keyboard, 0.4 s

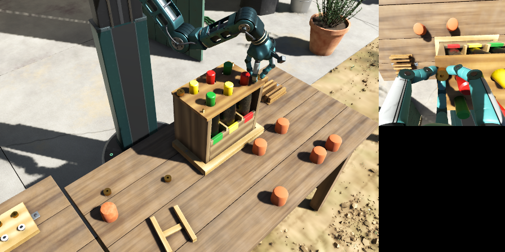R 252 746 987, 0 100 0, -99 0 -16, 23, tips 0 -20 151, 17 10 152, -17 10 152. Base. Camera 1037, 0 72 70, 100 0 0

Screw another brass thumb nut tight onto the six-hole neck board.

> q14 z3 thumb 0 -5 2 index 7 5 2 middle -7 4 3
